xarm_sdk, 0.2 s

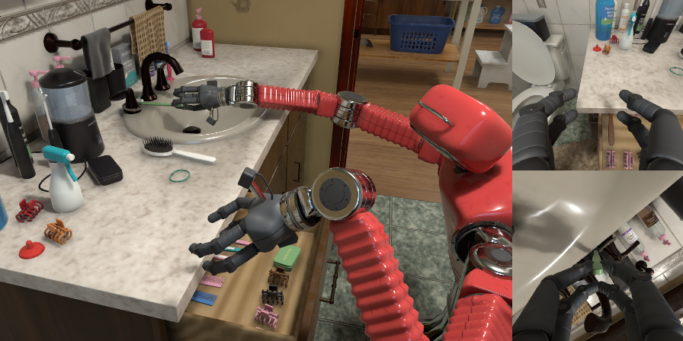R 1007 -259 883, 99 2 -15, 8 79 61, 6, tips 18 -11 146, 18 11 147, -18 5 145, -18 -4 145. L 629 420 937, 85 0 -53, 0 -100 0, 62, tips 18 39 147, 18 -39 147, -18 -39 147, -18 39 147. Camera 413 917 1392, 23 -82 -52, -96 -27 -1
right.set_servo_cartesian([1006.7, -258.7, 882.6, 104.2, 50.9, 102.4])
right.set_gripper_position(41)
right.move_thumb(17.9, -11.2, 146.1)
right.move_index(18.4, 10.8, 146.6)
right.move_middle(-18.4, 5.0, 145.0)
right.move_ring(-18.4, -4.1, 145.0)
left.set_servo_cartesian([628.6, 419.9, 937.1, -179.9, -57.7, -0.2])
left.set_gripper_position(418)
left.move_thumb(18.4, 39.0, 146.7)
left.move_index(18.4, -39.0, 146.6)
left.move_middle(-18.4, -39.0, 146.6)
left.move_ring(-18.4, 38.9, 146.6)

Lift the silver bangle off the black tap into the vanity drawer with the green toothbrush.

right.set_servo_cartesian([1006.9, -255.6, 882.7, 103.0, 47.8, 101.5])
right.set_gripper_position(0)
right.move_thumb(18.0, 19.6, 127.1)
right.move_index(17.4, -34.2, 112.6)
right.move_middle(-18.4, -32.9, 115.1)
right.move_ring(-18.4, 34.7, 114.1)
left.set_servo_cartesian([628.7, 420.1, 937.2, -179.9, -57.7, -0.1])
left.set_gripper_position(422)
left.move_thumb(18.4, 39.4, 147.0)
left.move_index(18.4, -39.3, 146.7)
left.move_middle(-18.4, -39.3, 146.7)
left.move_ring(-18.4, 39.3, 146.7)
